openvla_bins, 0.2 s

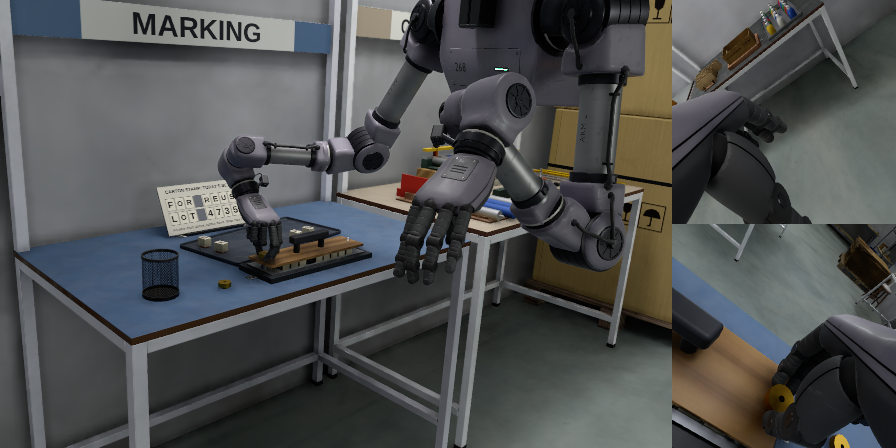R -166 65 1446, -6 97 25, 70 22 -68, 23, tips 15 26 124, 22 65 125, 5 65 126, -11 40 66, -27 37 60. L 123 46 783, -5 97 25, 65 -16 74, 96, tips 15 12 123, 26 -105 124, 5 -106 125, -16 -106 122, -40 -102 103. Base. Camera 501, 5 -96 -26

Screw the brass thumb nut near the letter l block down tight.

128 128 128 128 128 127 22 128 135 127 128 128 127 128 129 127 128 128 127 128 128 127 128 128 128 128 128 128 255 128 128 128 128 128 128 128 128 128 128 128 128 128 128 128 128 128 128
